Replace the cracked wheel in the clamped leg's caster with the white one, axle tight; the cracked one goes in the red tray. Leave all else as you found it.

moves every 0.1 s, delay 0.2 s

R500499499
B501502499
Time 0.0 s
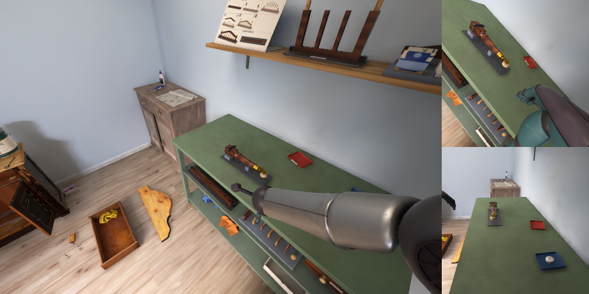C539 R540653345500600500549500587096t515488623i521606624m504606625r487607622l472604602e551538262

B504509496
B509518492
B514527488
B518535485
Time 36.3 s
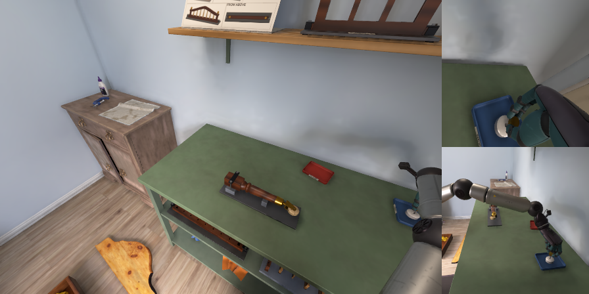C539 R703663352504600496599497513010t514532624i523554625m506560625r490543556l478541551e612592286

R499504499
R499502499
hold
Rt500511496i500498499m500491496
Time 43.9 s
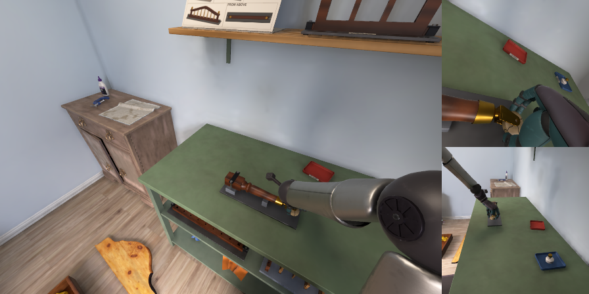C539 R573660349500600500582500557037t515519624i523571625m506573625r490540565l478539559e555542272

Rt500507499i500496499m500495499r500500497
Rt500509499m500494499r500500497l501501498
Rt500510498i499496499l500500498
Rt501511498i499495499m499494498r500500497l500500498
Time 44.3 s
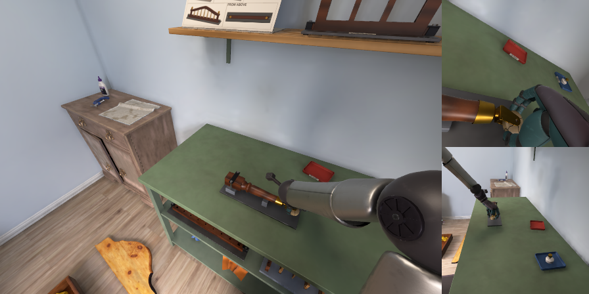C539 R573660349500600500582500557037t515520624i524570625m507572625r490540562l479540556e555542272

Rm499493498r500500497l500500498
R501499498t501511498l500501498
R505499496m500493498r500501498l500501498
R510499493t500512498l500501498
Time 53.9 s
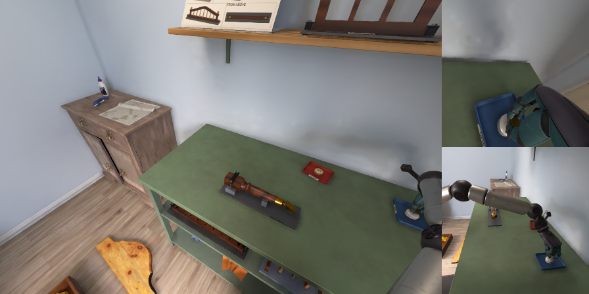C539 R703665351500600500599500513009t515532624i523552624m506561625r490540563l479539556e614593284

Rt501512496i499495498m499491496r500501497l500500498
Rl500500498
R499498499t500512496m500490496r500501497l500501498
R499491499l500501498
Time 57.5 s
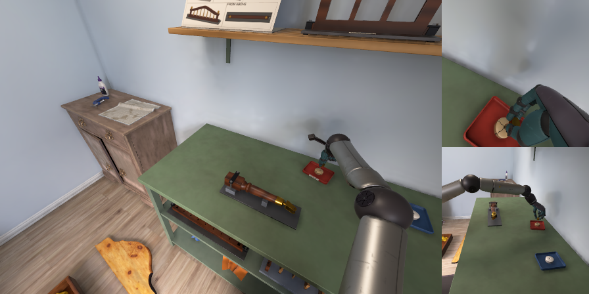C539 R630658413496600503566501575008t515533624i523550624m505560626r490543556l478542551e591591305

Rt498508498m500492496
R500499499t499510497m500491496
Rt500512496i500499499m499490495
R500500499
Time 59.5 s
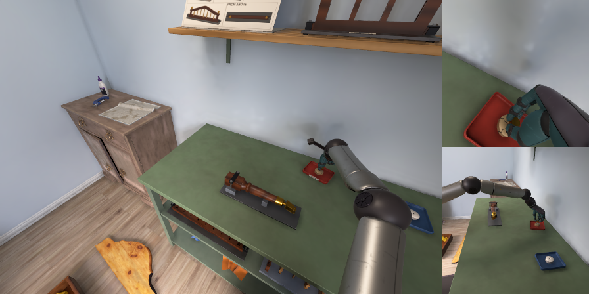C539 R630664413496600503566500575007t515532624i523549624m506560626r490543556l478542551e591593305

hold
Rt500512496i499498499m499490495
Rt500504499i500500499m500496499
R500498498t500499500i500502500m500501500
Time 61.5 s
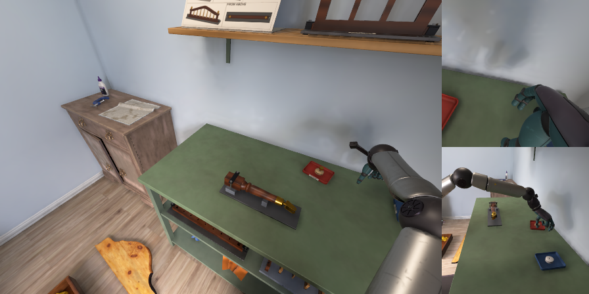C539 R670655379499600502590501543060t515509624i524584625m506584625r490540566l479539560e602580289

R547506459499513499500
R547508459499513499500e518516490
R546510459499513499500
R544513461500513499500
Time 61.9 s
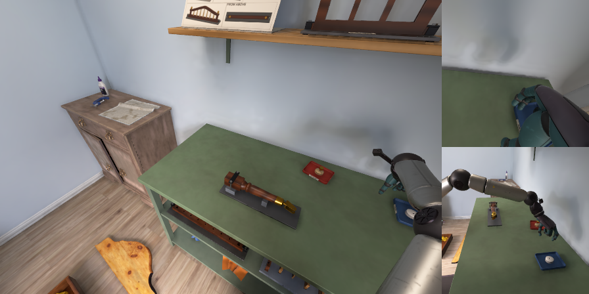C539 R685657366499600501595501530060t515509624i524584625m506584625r490540566l479539560e608584286

R536517467500510499500
R527518476500507499500
R515513486500504500500
hold
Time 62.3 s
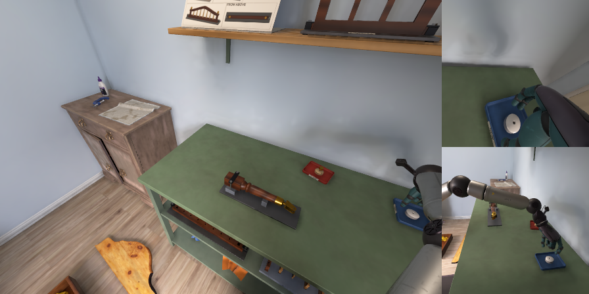C539 R700662353500600501599500516060t515509624i524584625m506584625r490540566l479539560e613591283

R500501498
hold
hold
hold
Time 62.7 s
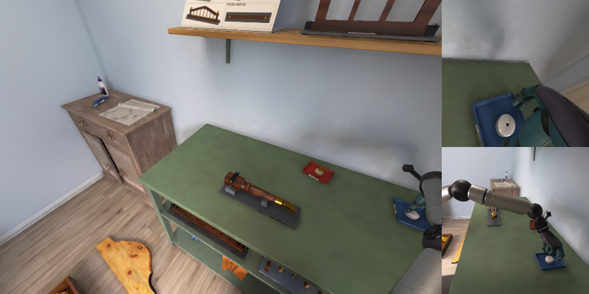C539 R703665351500600501599500513060t515509624i524584625m506584625r490540566l479539560e614592283

hold
R498499500
hold
R498499500
hold
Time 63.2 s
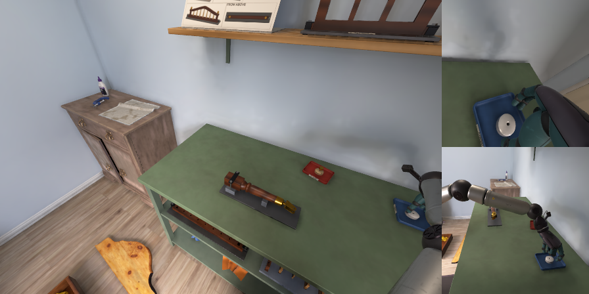C539 R703665351500600501599500514060t515509624i524584625m506584625r490540566l479539560e614592283

hold
R499505500
R499511500
R498516500
R499515499t500506500i500495500m500495500
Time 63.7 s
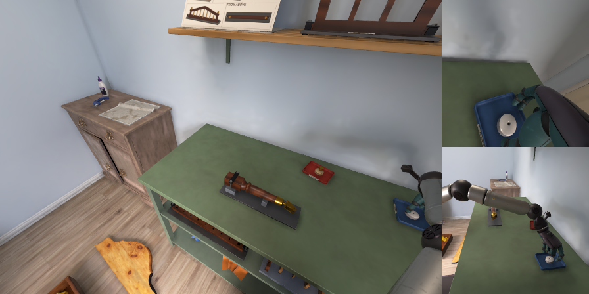C539 R703667351500600501599500514060t515509624i524584625m506584625r490540566l479539560e614593284

R499510499
R499505499i500495500m500495500
Rt500504500i500495500m500495500
Rt500504500i500495500m500495500
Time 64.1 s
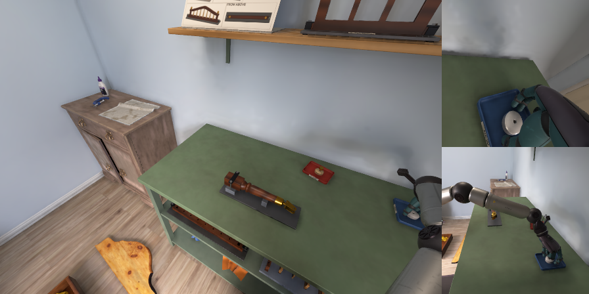C539 R703671351500600501599500514050t515515624i524579625m506579625r490540566l479539560e614595284

Ri500495500m500495500
Rt500504500i500495500m500495500
Rt500504500i500496500m500495500
Rt501500500i500496500m501500500
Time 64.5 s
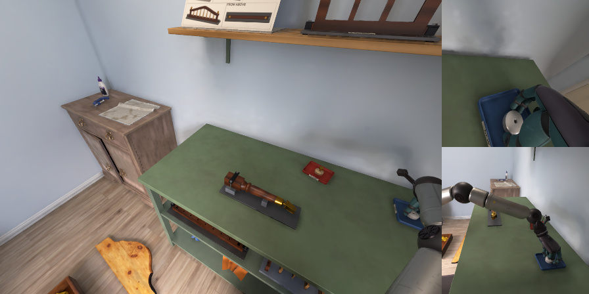C539 R703671351500600501599500514040t515518624i524573625m506574625r490540566l479539560e614595284

Rt500499500i500496500
Ri500496500
Rt500505499i499500500m500497499
R499498499t501509499i500499500m499495499r500500498l500500498
R499490499r500500497
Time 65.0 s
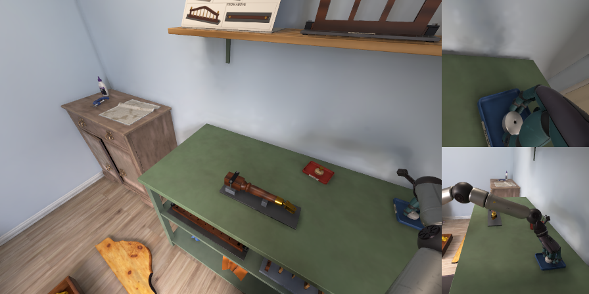C539 R703671351500600501599500514038t515518624i523570625m507573625r490540566l479539560e614595284

R497480499t500508499i500497499l501500497
R484473498500498500500t500508499i499496499m500494499r500500497
R468471497500496500500t500510498m500493498r500500497l501500498
R453474496500494500500r500500497l500500498
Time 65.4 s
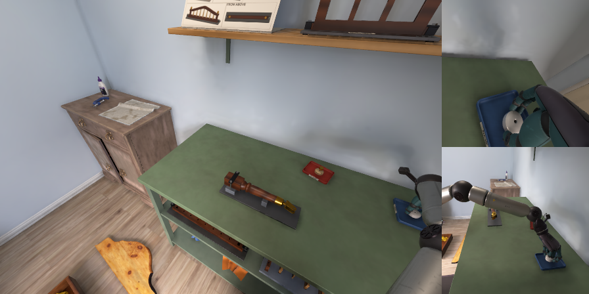C539 R701666351500600501599500514036t515520624i524569625m506573626r490540563l479539557e613591283

R444478496500493500500t500511498i500495499m500493498r500500497l500500498e474446486
R440483495499493500500t500512498r500500497l500500498e471451486
R439486495500493500500t500513498m500492498l500501498e469456488
R438488495500493500500t500515498i499494499m500491498r500501498l500501498e468461490
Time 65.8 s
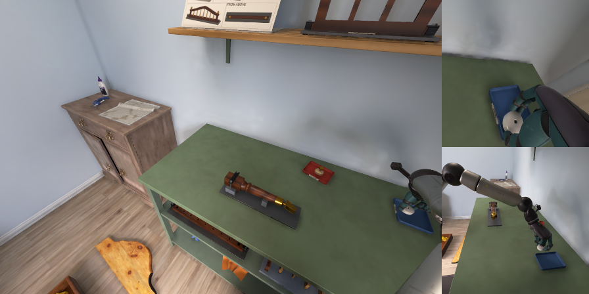C539 R680657350500600500597500523036t515520624i524569625m506573626r491540559l479540554e604571278

R438490495500493500500l500501498e467465490
R438491495499493501500m500491497
R438492495499493501500r499501499l500501499
R438492495500494501500
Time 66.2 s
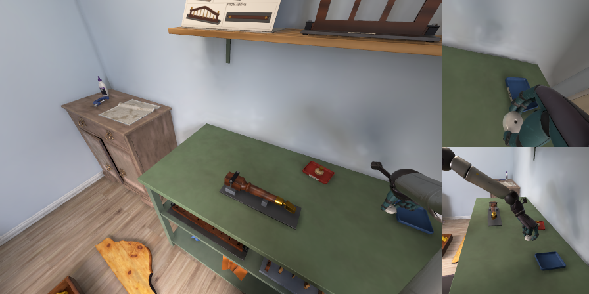C539 R658654348500600500595500531035t515520625i524568625m506572626r491541557l479541552e592557274

R438493495500494500500
R438494495500494500500t501515497r500501499l500501499
R438495495500493500500
R439496495500493501500e473484487
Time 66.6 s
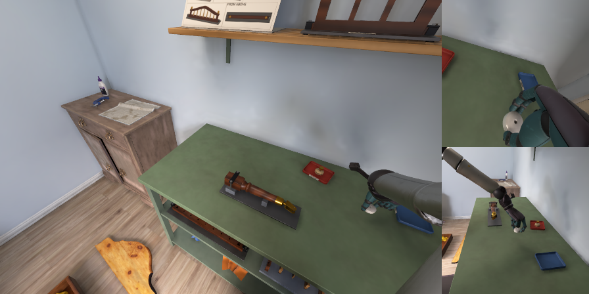C539 R639652347501600500593499538035t515520625i524568625m506572625r490541557l478542551e579548271

R438496495500493501500e475486487
R438497495499493501500e476487488
R438498495499493500500e476489489
R439500495500493500500
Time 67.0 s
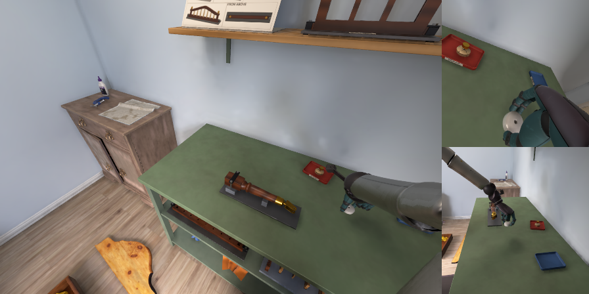C539 R616651345500600501589500546035t515520625i524568625m506572625r490542556l478542551e569542266

R439502495500493500500
R439505495500494501500
R442510495500494501500
R457519495500495501500
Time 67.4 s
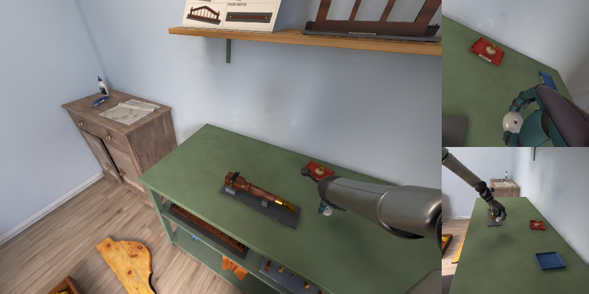C539 R594651344500600500585499553035t515520625i524568625m506572625r490542556l478542551e561539263

R475524496
R490519498
hold
hold
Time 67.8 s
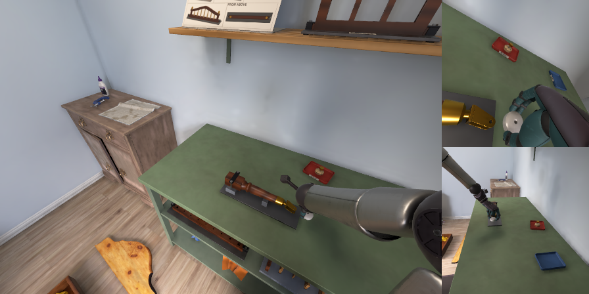C539 R582659343500600500582500557035t515520625i524568625m506572625r490542556l478542551e558540267

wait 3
R502500499
hold
hold
R501499498
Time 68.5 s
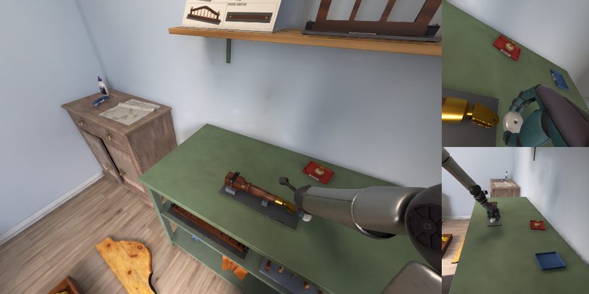C539 R583659343499600500582500557035t515520625i524568625m506572625r490542556l478542551e558540268

hold
hold
R496499501
R491499504
R487499507
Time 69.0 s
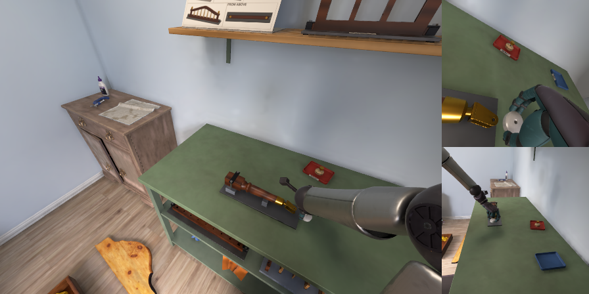C539 R583659343499600500582500557035t515520625i524568625m506572625r490542556l478542551e558540268

R486499507
R486499507
R486499507
R486499507
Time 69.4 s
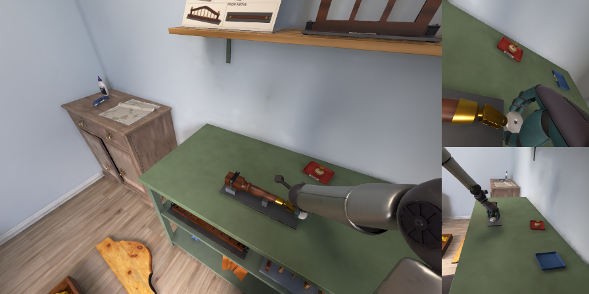C539 R577659346499600500582500557035t515520625i524568625m506572625r490542556l478542551e557541269

R487499506
R491499504
hold
hold
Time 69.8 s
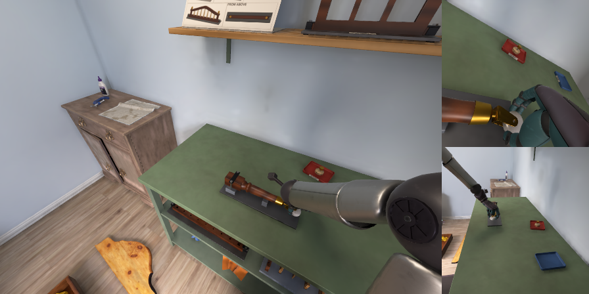C539 R573659349500600500582500557035t515520625i524568625m506572625r490542556l478542551e556542271

hold
Rt501511498i499496499m500494498r500501500
Rt500504500i500499500m500498500
Rt500499500i500501500m500501500r500499500
Rt500497500i500503500m500503500r500499500
Rt500495500i500505500m500505500
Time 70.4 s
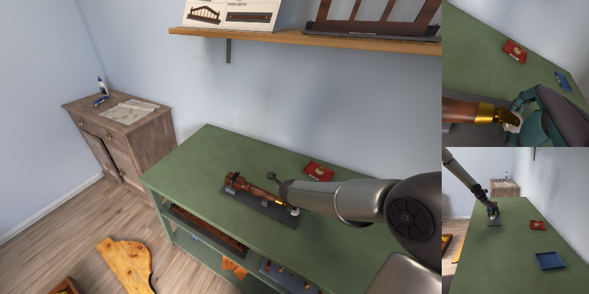C539 R573659349499600500582500557037t515519625i524569625m506573626r490542556l478542551e556542271

Rt500488499i500516499m500513499r500499504l500498503
Rt500491500i500513500m500509500l500499503
Rt500495500r500499507l501498506
Rl500499503
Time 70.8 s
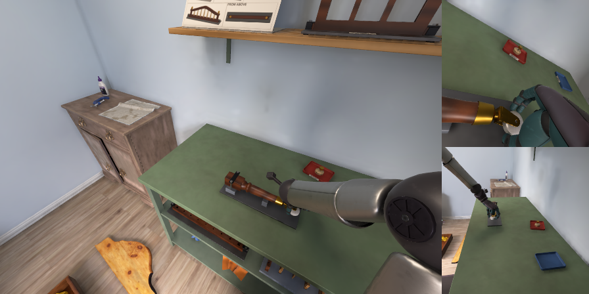C539 R573659349499600500582500557054t515511625i524579625m506582625r490541558l478541552e556542271

R500497499t500508500i500493500m500494500r500500506l501498505
R500489499t500512500i500488500m500488500
R502481501500499500500i500488500m500488500
R511475510500498499500t500509500i500495500m500494500l500500501
